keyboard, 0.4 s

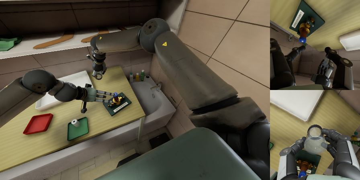R -285 444 570, -36 89 29, 43 -13 89, 48, tips 0 -32 145, 23 26 146, 0 33 146, -23 24 145. L -233 455 359, 14 81 57, -97 1 23, 56, tips 0 38 145, 23 -101 130, 0 -35 146, -23 -101 130. Base. Camera 664, 0 75 67, 100 0 0

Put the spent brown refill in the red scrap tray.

R> x15 L> d72 f12 w54 k5 e4 j1
